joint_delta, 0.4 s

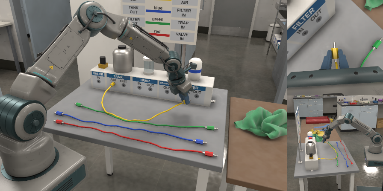R joints -6 51 -40 88 54 33 -32, 689 -233 918, 38 -18 -91, -43 -90 0, 16. Torso joints 531. Base. Camera -237 -601 1450, 75 48 -46, 54 -84 1

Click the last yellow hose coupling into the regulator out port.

R525442601562508470313484 B500500500
